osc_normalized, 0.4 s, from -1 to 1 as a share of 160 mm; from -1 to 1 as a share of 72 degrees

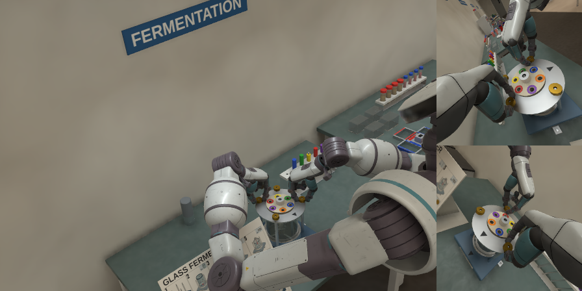R 561 -41 208, 0 0 -100, 90 44 1, 6, tips 18 39 152, 29 77 155, 9 54 83. L 677 81 210, 1 -1 -100, -8 100 -1, 4, tips 15 -40 151, 35 -75 155, 9 -54 83. Base. Camera -386 929 1378, 70 -46 -55, -61 -78 -12

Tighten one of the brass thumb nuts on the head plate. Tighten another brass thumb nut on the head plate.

[-0.004, 0.003, 0.009, 0.005, -0.003, -0.179, 0.99, -0.058, -0.164, 0.060, 0.003, 0.160, 0.065, 0.000, 0.000, 0.013, -0.003, -0.005, 0.022, 0.001, 0.001, -0.177, 1.00, -0.047, 0.132, 0.039, 0.040, -0.146, 0.058, 0.000, 0.000, 0.014, 0.000, 0.000, 0.000]
